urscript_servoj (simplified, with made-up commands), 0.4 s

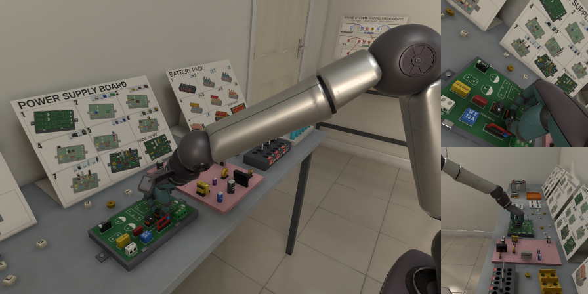R joints -12 32 19 89 -51 32 60, 619 226 820, 4 -1 -100, 100 4 4, 5, tips 15 33 124, 17 62 125, 7 45 62, -10 43 56, -22 42 51. Torso joints 482. Base. Camera 182 515 1251, 58 -68 -45, -76 -65 2
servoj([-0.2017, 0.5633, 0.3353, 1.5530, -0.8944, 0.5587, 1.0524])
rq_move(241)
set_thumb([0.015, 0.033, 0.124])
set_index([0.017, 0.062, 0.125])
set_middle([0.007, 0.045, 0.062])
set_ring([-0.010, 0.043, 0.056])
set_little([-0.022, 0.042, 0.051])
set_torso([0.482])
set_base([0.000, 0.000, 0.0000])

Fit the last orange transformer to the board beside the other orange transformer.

servoj([-0.1371, 0.5367, 0.4008, 1.5365, -0.8537, 0.6089, 0.9800])
rq_move(234)
set_thumb([0.015, 0.031, 0.124])
set_index([0.017, 0.064, 0.125])
set_ring([-0.010, 0.044, 0.056])
set_little([-0.021, 0.041, 0.051])
set_base([0.000, 0.000, 0.0001])
